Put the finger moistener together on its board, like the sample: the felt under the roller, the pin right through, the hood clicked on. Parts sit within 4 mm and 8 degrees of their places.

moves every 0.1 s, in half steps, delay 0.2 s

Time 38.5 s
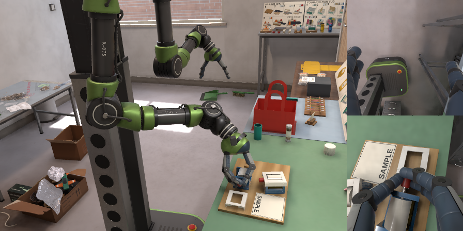C525 R538650445503573432400509505001t500489646i512501644m488514647e439587458 L537628643507599509592497461126t500575645i512426647m488426647e482589568

Rt500494500i500511502m500505500
Rt500495500i500512503m500503500
Ri500510503m500501500
Ri500507502
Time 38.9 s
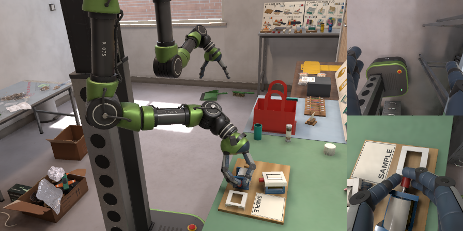C525 R538650445503573432400509505012t500484646i512508644m488518647e439587458 L537628643507599509592497461126t500575645i512426647m488426647e482589568

R498494499t500499500
R498486499
R499468497497496501500
R499450497493492501500i500501500
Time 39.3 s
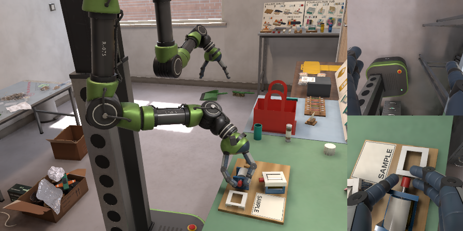C525 R538649445503573432400509505019t500481646i512516647m488518647e439587458 L537628643507599509592497461126t500575645i512426647m488426647e482589568

R503444493483482503500
R510452489471474504500
R514478484464466505500
R517510484460462505500
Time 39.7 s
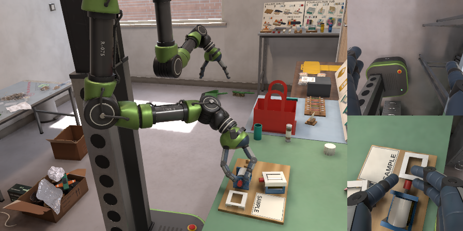C525 R538642444507570429400508498019t500481646i512517647m488518647e436587457 L537628643507599509592497461126t500575645i512426647m488426647e482589568

R511532485464466505500
R509540491473474505500
R503538495483484503500
R502532496
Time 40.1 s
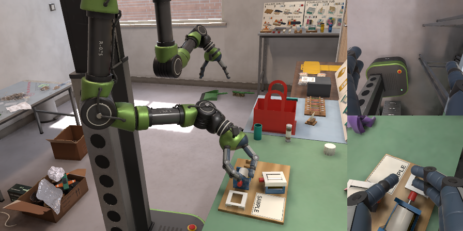C525 R541643442520554418403502478019t500481646i512517647m488518647e435586456 L537628643507599509592497461126t500575645i512426647m488426647e482589568

R500526500
R501522503
R502516510
R505510513
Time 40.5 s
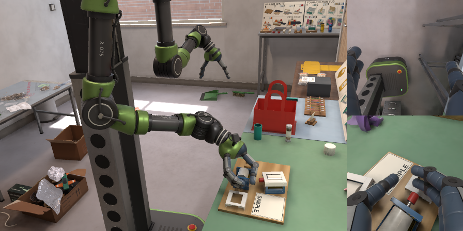C525 R542647441523549416404499473019t500481646i512517647m488518647e437587457 L537628643507599509592497461126t500575645i512426647m488426647e482589568

R506504516
R504502515
R501500512
hold
